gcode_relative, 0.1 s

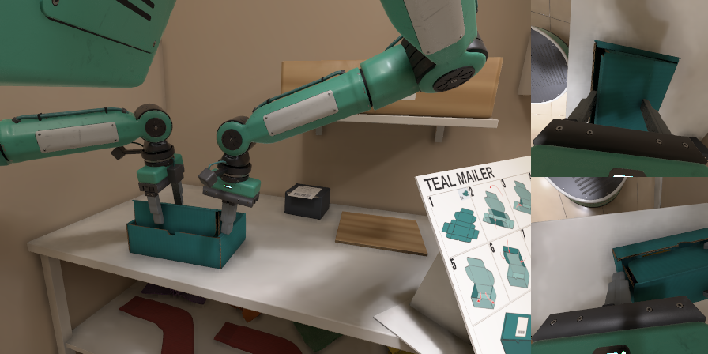R 484 -139 87, 10 13 -99, 28 95 16, 0. L 543 5 107, 18 -5 -98, 94 -29 19, 77. Base. Camera -162 -215 377, 97 -1 -26, -1 -100 2

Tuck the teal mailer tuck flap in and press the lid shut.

T2 G91 G1 X0.0 Y0.0 Z0.0 A0.0 B0.0 C0.0 S76.0
